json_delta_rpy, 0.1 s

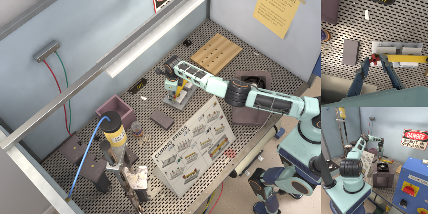R 685 236 107, 8 3 -100, 51 -86 2, 36. Base. Camera -114 907 1746, 42 -30 -86, -70 -71 -9

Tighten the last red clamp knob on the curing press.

{"arm": {"rotation": {"roll": -0.1, "pitch": -0.1, "yaw": -0.1}, "grip": 0.00}}
